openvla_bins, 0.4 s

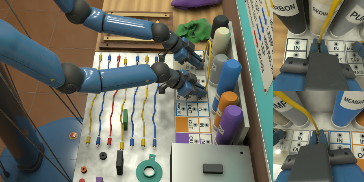R 251 1 1317, 77 29 57, 15 78 -61, 11. L 258 -112 1403, 76 49 42, -18 78 -60, 11. Base. Camera 1111, -2 -61 -79

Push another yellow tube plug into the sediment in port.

128 139 140 127 123 131 0 128 137 141 129 124 131 0 128 128 128
